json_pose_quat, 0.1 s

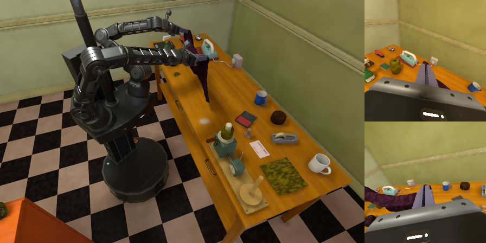R 358 433 1230, 25 91 -32, 96 -27 0, 4. L 57 642 1230, 15 90 -41, 99 -17 -1, 5. Camera 908 -446 1823, -42 52 -74, 78 63 0
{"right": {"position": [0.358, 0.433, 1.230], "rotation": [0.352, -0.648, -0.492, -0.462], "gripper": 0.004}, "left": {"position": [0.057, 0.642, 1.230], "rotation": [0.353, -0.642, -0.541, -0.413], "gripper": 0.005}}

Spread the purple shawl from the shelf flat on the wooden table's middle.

{"right": {"position": [0.379, 0.470, 1.230], "rotation": [0.350, -0.650, -0.489, -0.464], "gripper": 0.000}, "left": {"position": [0.077, 0.678, 1.230], "rotation": [0.348, -0.649, -0.516, -0.437], "gripper": 0.000}}
